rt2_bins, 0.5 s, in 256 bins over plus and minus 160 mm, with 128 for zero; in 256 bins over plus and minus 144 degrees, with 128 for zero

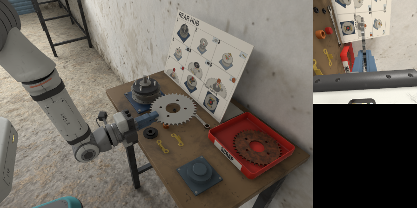R 655 -112 121, 99 11 5, -5 -1 100, 6. Base. Camera 498 -594 605, 25 72 -65, 93 -36 -4

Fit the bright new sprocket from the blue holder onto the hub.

0 121 230 141 128 128 131 255 128 128 128
